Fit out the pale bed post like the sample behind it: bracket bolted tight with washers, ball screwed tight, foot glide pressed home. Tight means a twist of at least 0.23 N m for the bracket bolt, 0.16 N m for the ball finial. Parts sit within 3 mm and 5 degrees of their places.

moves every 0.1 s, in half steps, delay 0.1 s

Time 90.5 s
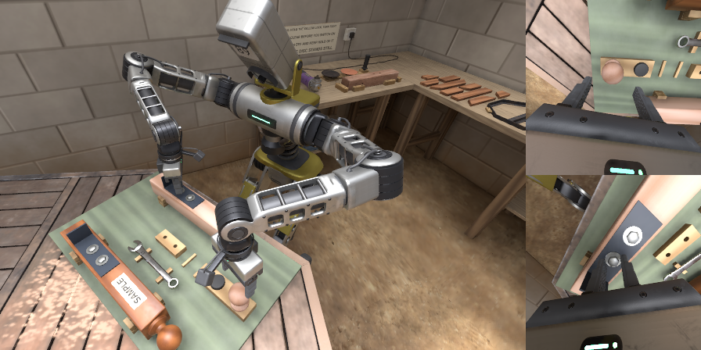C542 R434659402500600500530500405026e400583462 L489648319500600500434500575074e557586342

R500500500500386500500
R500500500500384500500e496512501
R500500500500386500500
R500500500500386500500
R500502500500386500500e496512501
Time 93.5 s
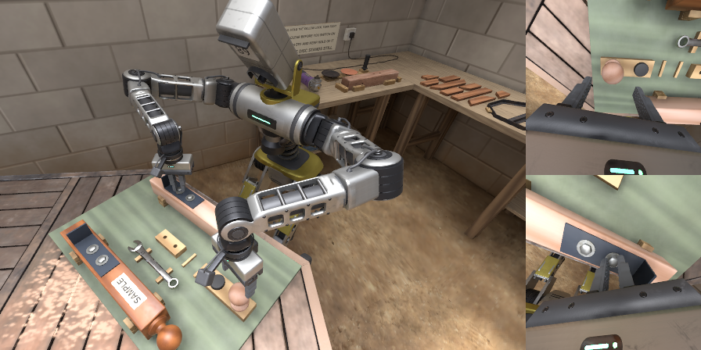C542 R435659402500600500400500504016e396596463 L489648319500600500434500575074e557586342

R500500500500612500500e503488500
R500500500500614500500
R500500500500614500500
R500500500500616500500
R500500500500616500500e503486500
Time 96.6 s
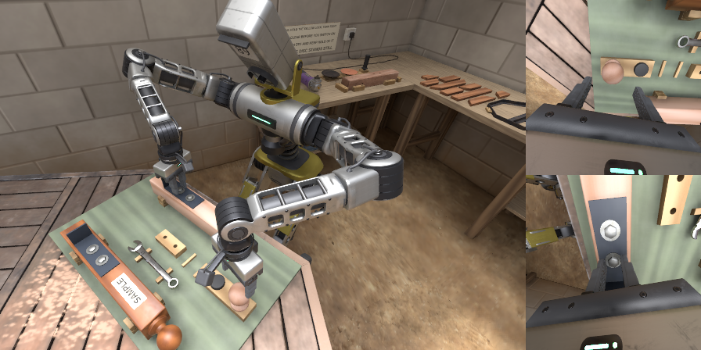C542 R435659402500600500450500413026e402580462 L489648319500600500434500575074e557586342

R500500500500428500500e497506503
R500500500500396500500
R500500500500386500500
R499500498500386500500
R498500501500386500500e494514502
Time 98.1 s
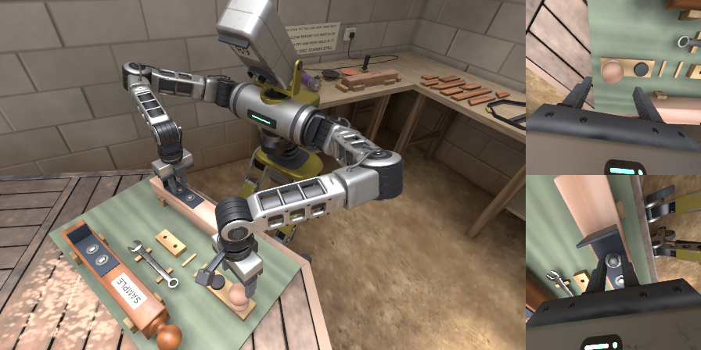C542 R435659402500600500564500577026e397591463 L489648319500600500434500575074e557586342

R500500500500386500500
R500498500500386500500
R500500500500386500500e497508503
R500500500500386500500
R500500500500386500500
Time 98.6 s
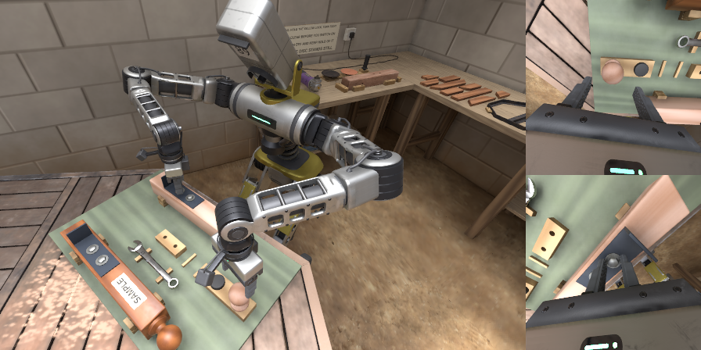C542 R435659402500600500461500592026e397594463 L489648319500600500434500575074e557586342

R500500500500386500500e497508503
R500500500500386500500
R500500500500384500500
R500500500500410500500
R500500500500458500500
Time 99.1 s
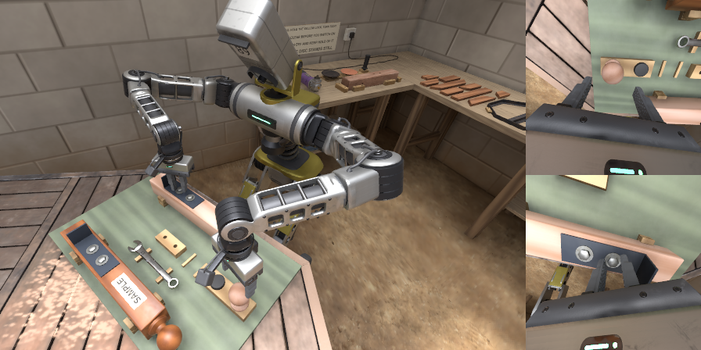C542 R435659402500600500401500510026e396597463 L489648319500600500434500575074e557586342

hold
hold
R500500500500500500474
Re503492497
hold
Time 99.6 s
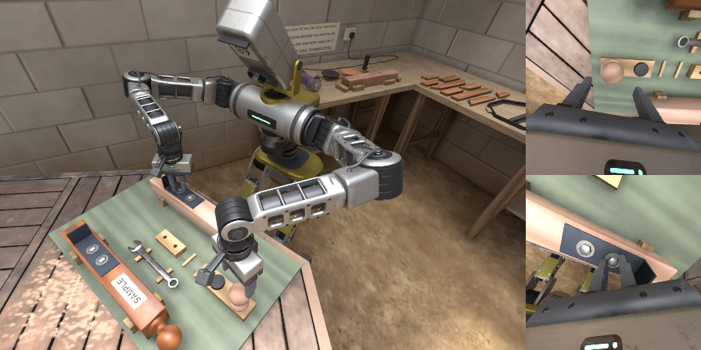C542 R435659402500600500400500500016e396597463 L489648319500600500434500575074e557586342

hold
R500500500500508500500
R500500500500550500500
R499500498500594500500
R499500498500610500500e503490497
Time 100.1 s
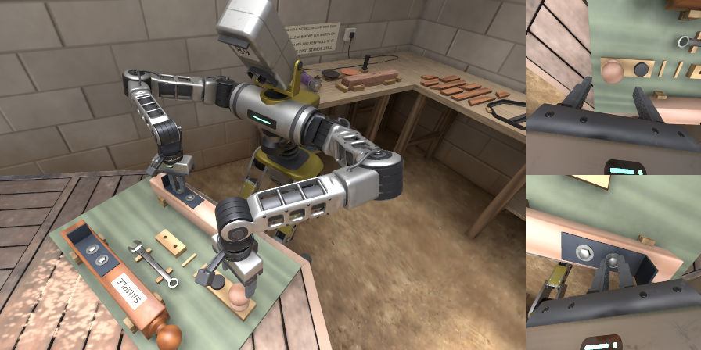C542 R435659402500600500403500526016e396596463 L489648319500600500434500575074e557586342

R499500498500614500500
R500500500500616500500
R500500500500616500500e503488500
R499500498500616500500
R499500498500614500500
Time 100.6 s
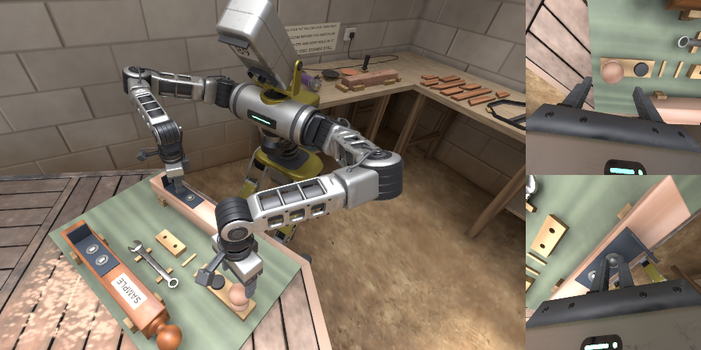C542 R435659402500600500478500598016e397594463 L489648319500600500434500575074e557586342

R500500500500614500500e501488502
R500500500500616500500
R500500500500616500500
R500500500500616500500e503488500
R500500500500616500500
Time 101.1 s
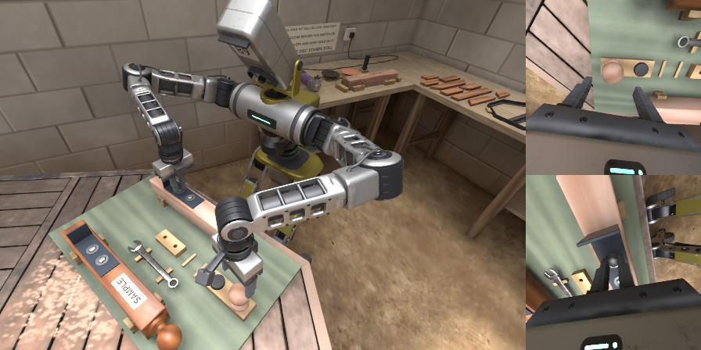C542 R435659402500600500577500564016e397591462 L489648319500600500434500575074e557586342

R500500500500610500500e503486503
R500500500500582500500
R500500500500554500500
R500500500500540500500
R500500500500538500500
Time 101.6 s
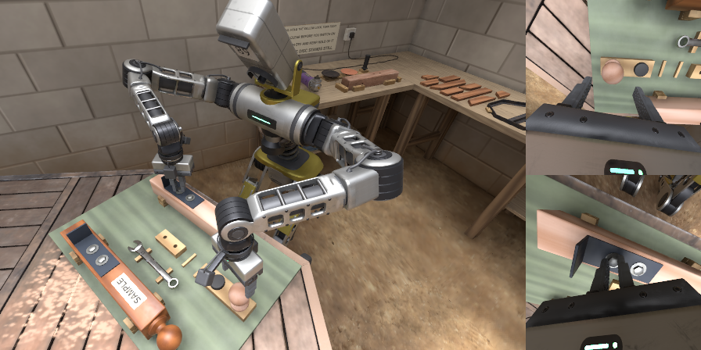C542 R435659402500600500600500491016e398588462 L489648319500600500434500575074e557586342

R500500500500538500500
R500500500500542500500
R500500500500570500500e503486503
R500500500500600500500
R500500500500612500500
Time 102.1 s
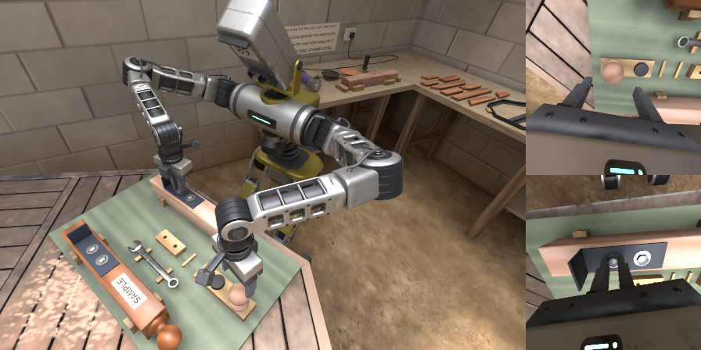C542 R435659402500600500581500442016e399587462 L489648319500600500434500575074e557586342

R500500500500610500500e506484501
R500500500500582500500
R500500500500554500500
R500500500500542500500
R500500500500538500500
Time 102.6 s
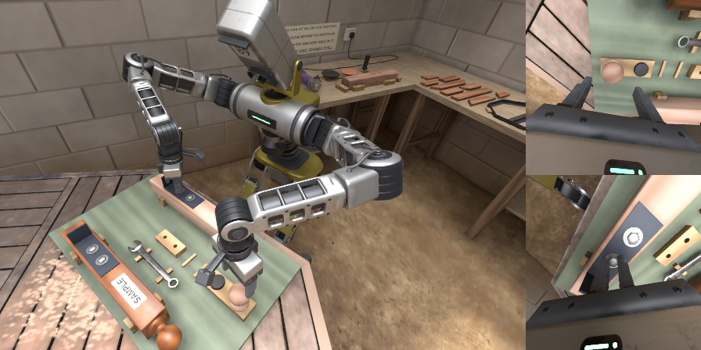C542 R435659402500600500516500401016e400584462 L489648319500600500434500575074e557586342

R500500500500536500500
R500500500500542500500
R500500500500570500500e507482499
R500500500500592500500
R500500500500564500500
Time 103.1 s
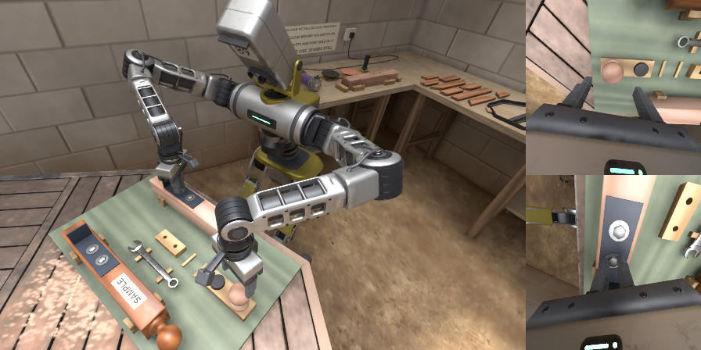C542 R435659402500600500465500406016e401581462 L489648319500600500434500575074e557586342

R500500500500522500500
hold
hold
R500500500500500500510
hold
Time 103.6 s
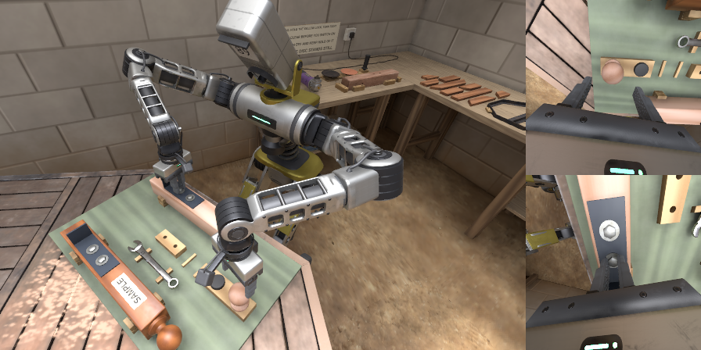C542 R435659402500600500448500415017e402580462 L489648319500600500434500575074e557586342

hold
hold
R500500500500474500500
R500500500500428500500
R500500500500396500500
R500502500500386500500
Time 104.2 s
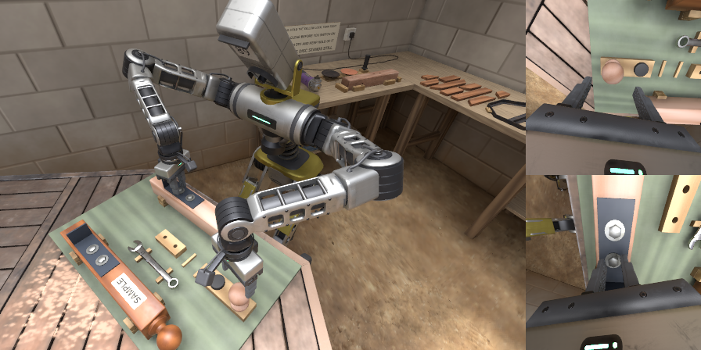C542 R435659402500600500471500404026e401581462 L489648319500600500434500575074e557586342

R499500498500386500500e493514503
R500500500500386500500
R500500500500386500500
R500500500500386500500e494512502
R500500500499386498500
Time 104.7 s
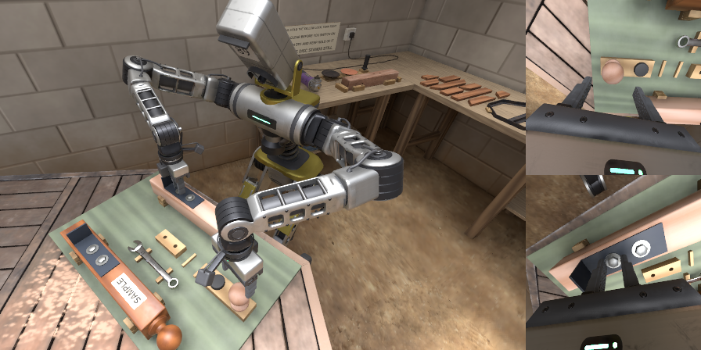C542 R435659402500600501571500429026e399586462 L489648319500600500434500575074e557586342

R500500500500384500500
R498500501500384500500e495510504
R500500500500386500500
R500500500500386500500
R500500500500386500500
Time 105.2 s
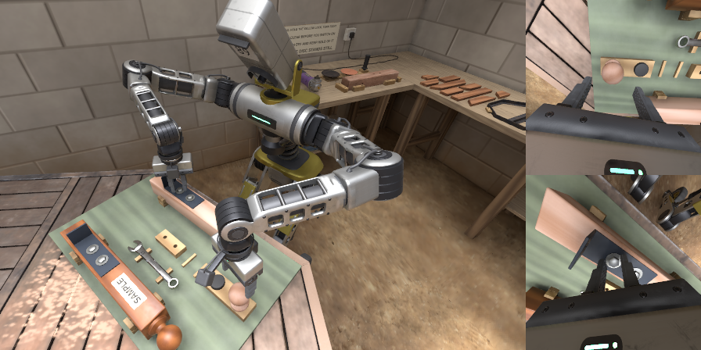C542 R435659402500600500595500530026e398590462 L489648319500600500434500575074e557586342

R500500500500386500500e499508498
R500500500500386500500
R500500500500384500500
R500502500500384500500e497508503
R500500500500386500500
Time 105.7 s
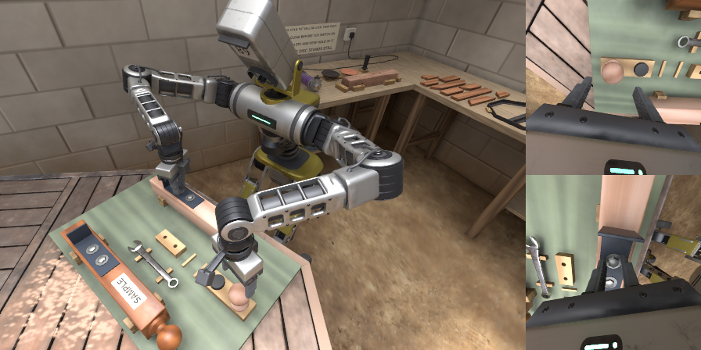C542 R434659402500600500517500599026e397593463 L489648319500600500434500575074e557586342

R500500500500386500500
R500500500500386500500
R500500500500386500500e500506497
R500500500500386500500
R500500500500386500500
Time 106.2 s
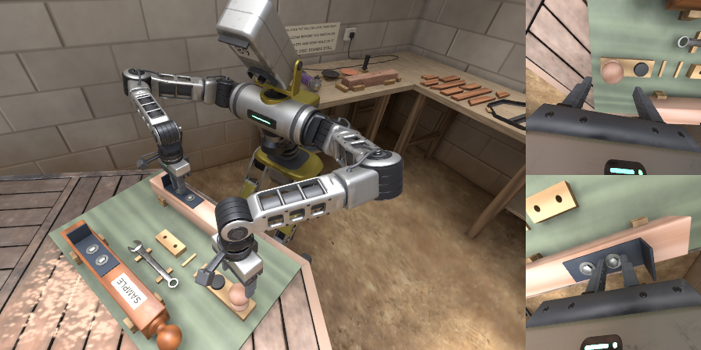C542 R434659402500600500421500561026e396596463 L489648319500600500434500575074e557586342

R500500500500410500500
R500500500500456500500
hold
hold
R500500500500502500474
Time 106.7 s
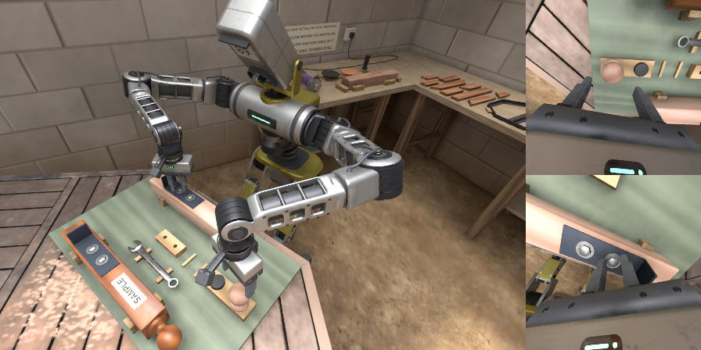C542 R435659402500600500400500502026e396598463 L489648319500600500434500575074e557586342

hold
hold
hold
R500500500501506502500
R500500500501544502500e503488497
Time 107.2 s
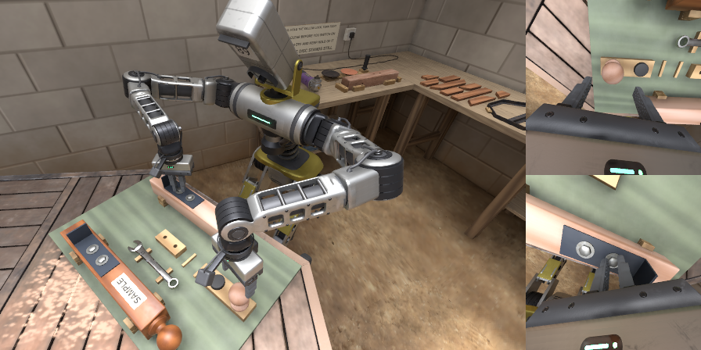C542 R435659402500600500400500504016e396598463 L489648319500600500434500575074e557586342

R500500500500584500500
R499500498500600500500
R499500498500604500500
R499500498500604500500e501486502
R500500500500604500500
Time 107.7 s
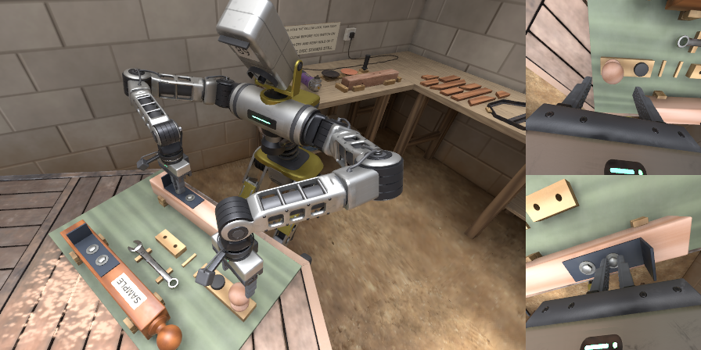C542 R435659402500600500434500575016e396596463 L489648320500600500434500575074e557586342

R500500500500604500500
R500500500500604500500
R500500500500604500500e503490500
R500500500500604500500
R500500500500604500500
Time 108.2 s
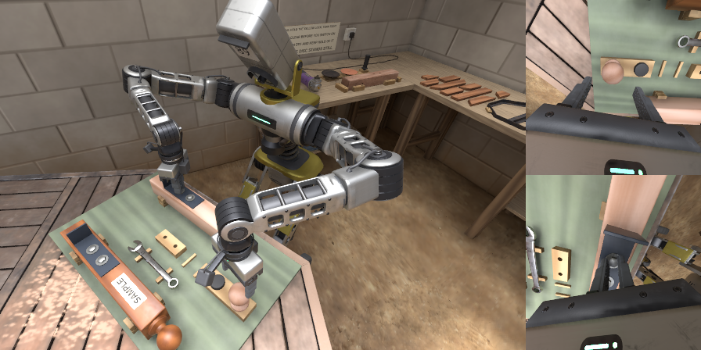C542 R435659402500600500527500596016e397593463 L489648319500600500434500575074e557586342

R500500500500604500500e503486500
R500500500500604500500
R500500500500604500500
R500500500500604500500
R500500500500604500500e504486499
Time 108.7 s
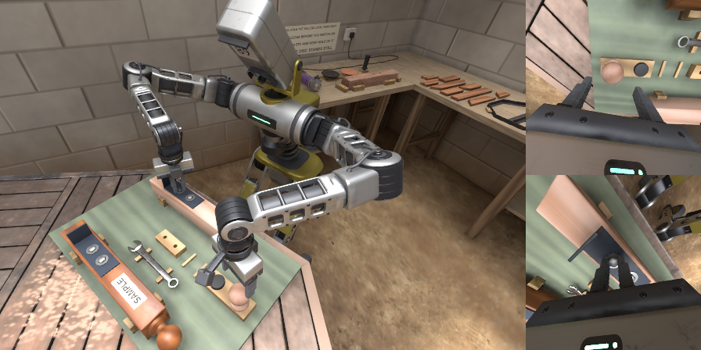C542 R435659402500600500595500531016e398590462 L489648319500600500434500575074e557586342

R500500500500604500500
R500500500500604500500
R500500500500604500500
R500500500500602500500e506484501
R500500500500590500500
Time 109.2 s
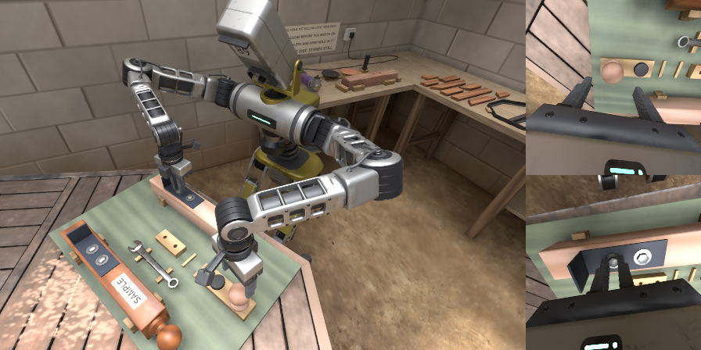C542 R435660402500600500578500437016e399587462 L489648319500600500434500575074e557586342

R500500500500576500500
R500500500500562500500
R500500500500550500500
R500500500500530500500
hold
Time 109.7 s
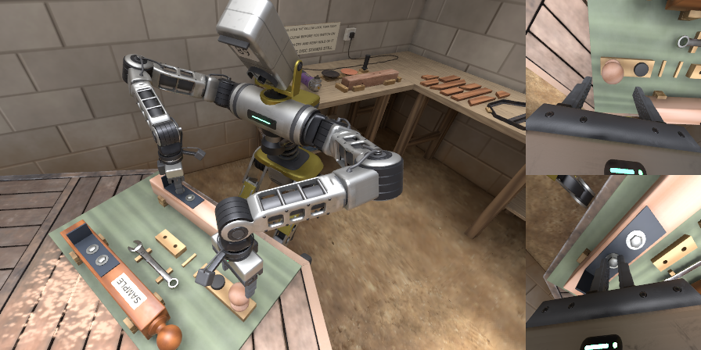C542 R435660402500600500530500405016e400585462 L489648319500600500434500575074e557586342

hold
R500500500500504500514 L500504500500472500500
R500496500500502500500 L500506500500440500500
R502480499500488500500 L500508500500420500500
R505466496500468500500 L500508500500410500500e495486504
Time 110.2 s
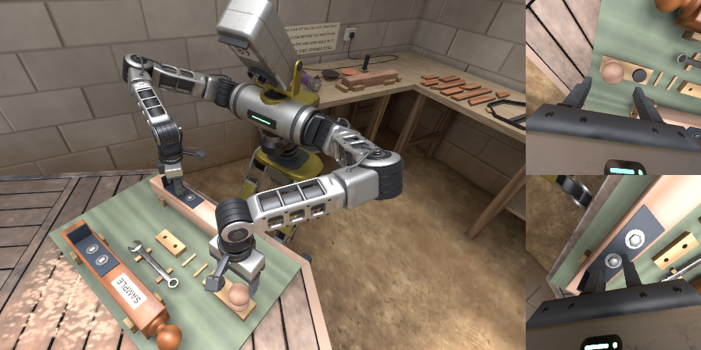C542 R435659402500600500529500404030e400585462 L489649319500600500414500552074e556586342

R511472491500440500500 L500508500500406500500
R514488489500414500500 L498508501500406500500
R516498487500404500500e503508482 L500510500500404500500
R516498487500402500500e505506483 L500510500500404500500e500508497
R516496487500402500500e502510483 L500508500500404500500
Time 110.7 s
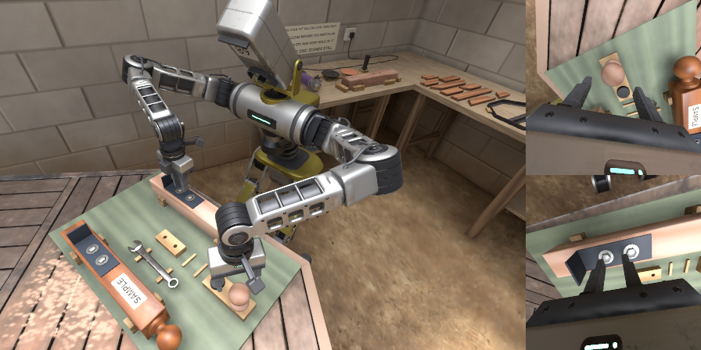C542 R438654400500600500584500446030e400584460 L489652319500600500406500465074e555583343

R516498487500402500540e502512483 L500510500500404500500
R517504486500402500540e504512479 L500508500500406500500e500508497
R520510484500402500540e504516476 L501508502500410500500e502512496
R522512482500402500522e504518473 L502508499500424500500
R522514482499406498500e506516475 L500504500500444500500
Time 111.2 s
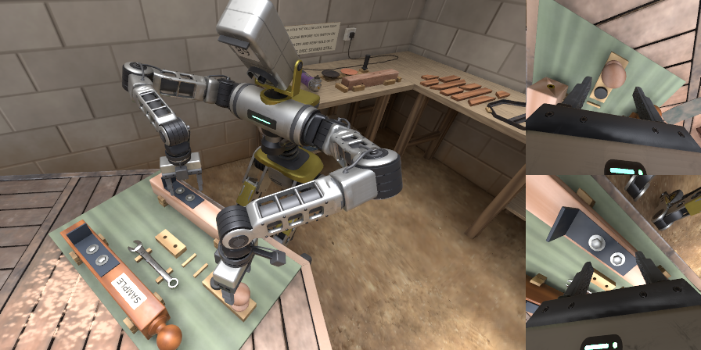C542 R443655396500600500593500536087e401588454 L489654320500600500467500406074e556585343

R517512486499424498500 L500502500500470500500
R512508490500444500500
R506504495500470500500
hold
hold
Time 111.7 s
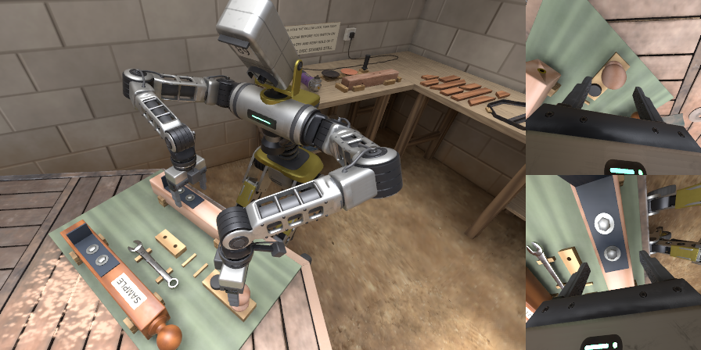C542 R446657393500600500562500578088e403591449 L489655320500600500485500401074e555584343

R501524502 L500522500
R501550502 L502544499
R500560500 L503552497
R499558498 L502546499
R500552500 L500540500
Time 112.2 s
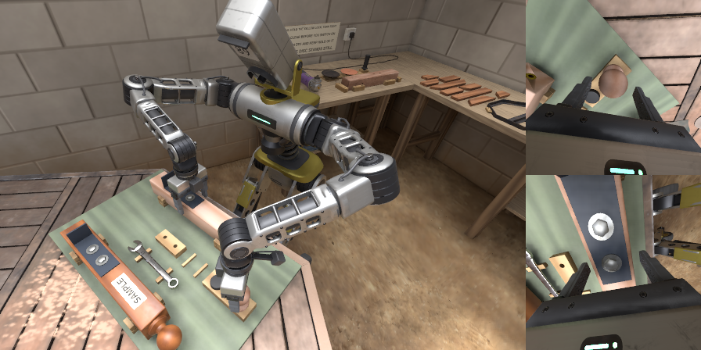C542 R447667393500600500562500578088e402595448 L489663319500600500485500401074e555587342

R500544500 L500534500
R500526500 L500520500
hold
hold
R500500500500500500460 L500500500500500500460
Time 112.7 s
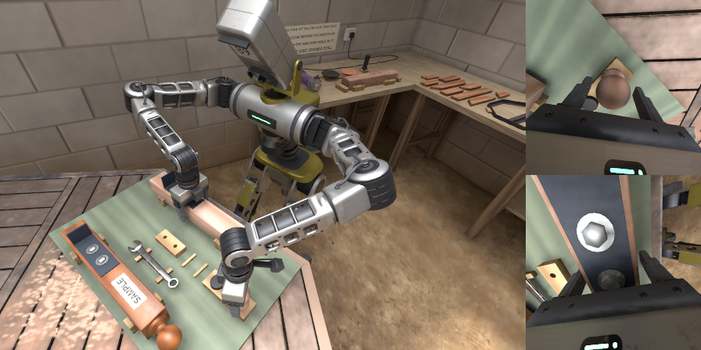C542 R447675393500600500563500578088e402600446 L489669319500600500485500401074e554591341

R500500500500500500460 L500500500500500500460
R500500500500500500460 L500500500500500500460
R501500502500500500490 L500500500500500500490
R501500502500500500490 L500500500500500500490
R500500500500500500490 L500500500500500500490
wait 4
R500480500 L500470500
R500460500 L501444502504498502500
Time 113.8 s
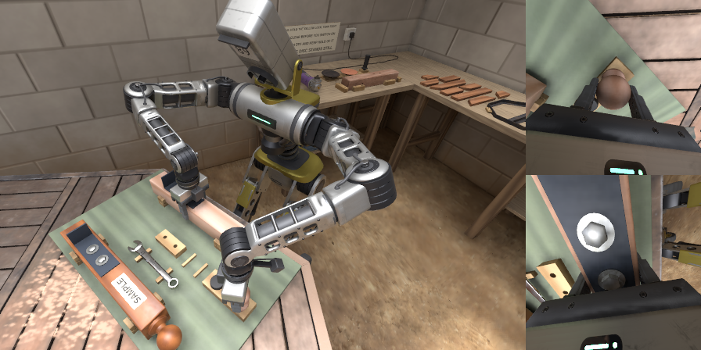C542 R447675393500600500562500578064e402600446 L489669319500600500485500401052e554591341

R502440499 L506442513519490508500
R502428499e505462506 L510458525537480514500
R500432497e505464506 L511476532548474518500
R499438498e505470506 L513488536553472521500
R500448500e503476507 L513494536554472523500
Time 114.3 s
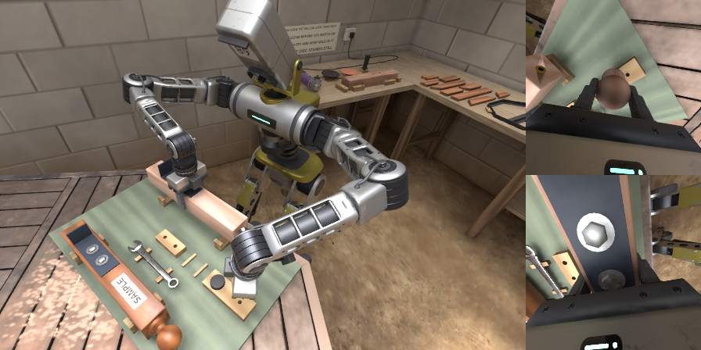C542 R447661393500600500562500578064e402594448 L491657325487595528499528404052e561591341

R500454500e504480505 L511492532553472521500
R500470500e504484502 L512490531555472520500
Re503492500 L512488531555470520500
L511488530553470521500
L511486527553472521500
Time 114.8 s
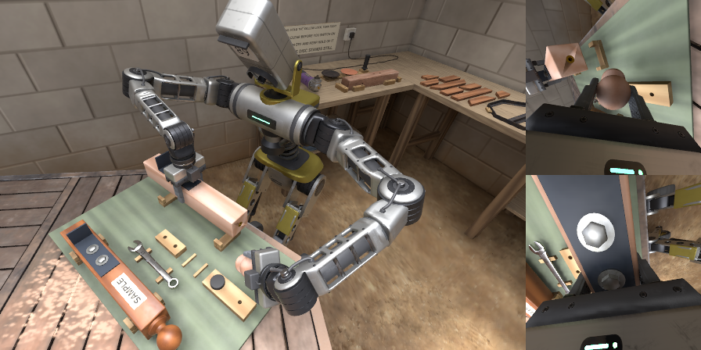C542 R446655393501600500562500578064e403590450 L494655334457565563512573433052e573602341

L512486524554472523500
L512486524554470523500
L513484523553472521500
R501490502 L513484520551474518500
R501490502501500502500 L510488515541478516500
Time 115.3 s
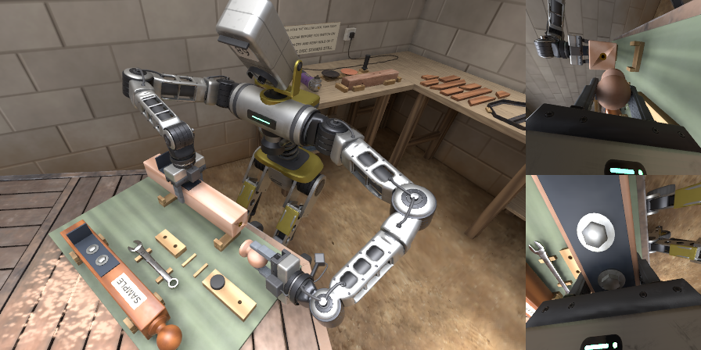C542 R446655393501600500563500578064e403590450 L497651340429518568506598481052e585612345

L509492511530484512500
L505494506516492507500
hold
L500500500500500500500
L500500500
L499500506
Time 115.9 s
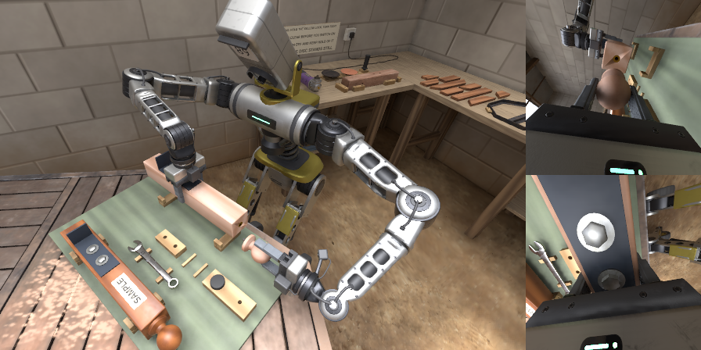C542 R446655393500600500562500578064e403590450 L498649342422500562500600500052e590615348

L501500527
L501500546
L501500546
L498500535
L496500524
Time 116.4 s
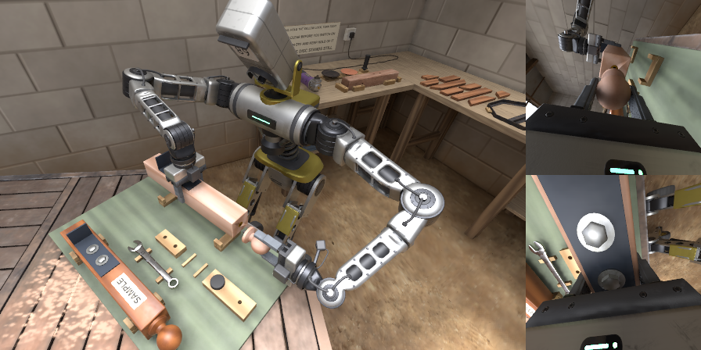C542 R447655393500600500562500578064e403590450 L498650349422500562500600500052e594615350

L494498515
L492498509
L490498510
L490500510
L491500508
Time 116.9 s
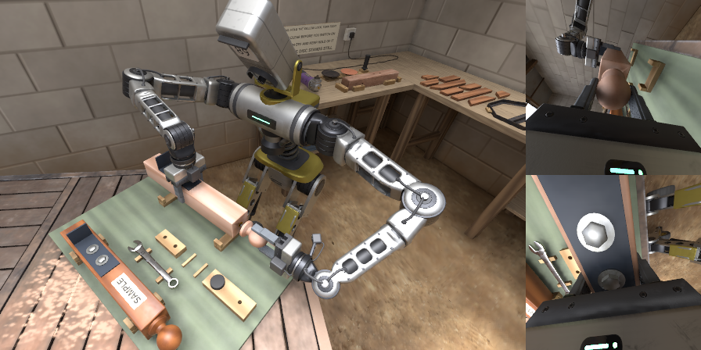C542 R446655393500600500563500578064e403590450 L496650353422500562500600500052e594615351

hold
hold
L501498502
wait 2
L497500503
L492500506494498505500
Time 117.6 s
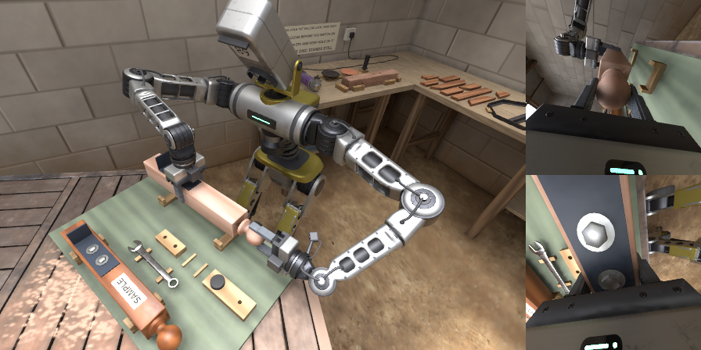C542 R447655393500600500562500578064e403590449 L495650355422500562500600500052e594615350

L495498507463498530500e500500500
L500498503428500558500
L500500503411500569500
L500500503410500570500
L500500503408500571500
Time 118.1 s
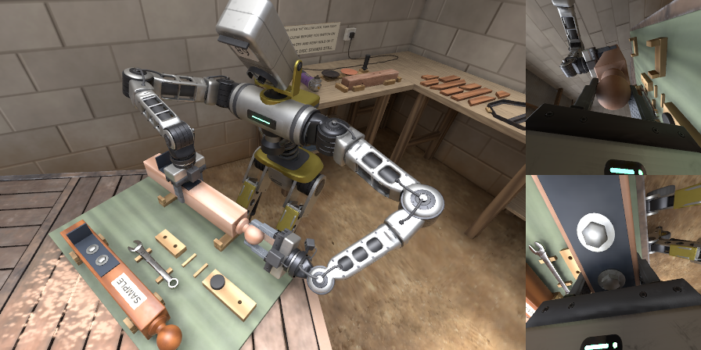C542 R446655393500600500563500578064e403590450 L494650355421500562466584457052e594616351

L500500500408500571500e500502500
L500500500410500570500
L498498501408500571500
L500500503408500571500
L500500503408498571500
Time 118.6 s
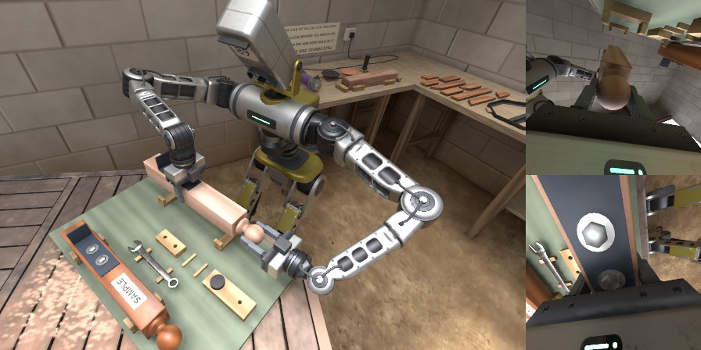C542 R446655393500600500563500578064e403590450 L494650355422500562438490422052e594618351

L501500502410498570500
L500498500411500571500
L498500501410500573500e500500500
L500500503410500573500
L500498503408500571500
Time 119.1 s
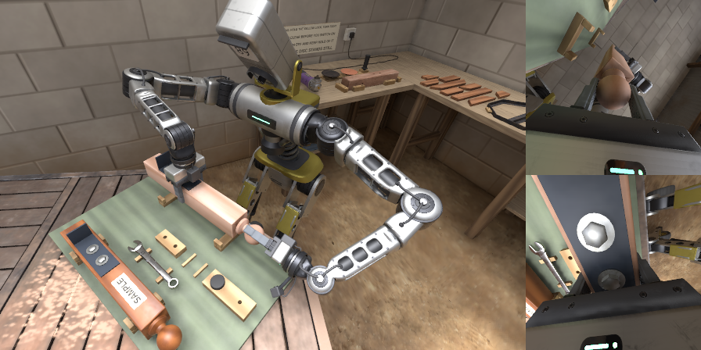C542 R446655393500600500563500578064e403590449 L494650355422499562478407471052e595620352

L500500503408500571500
L498500501410500570500
L498500501410500570500
L501500502408500571500
L501500502408500571500
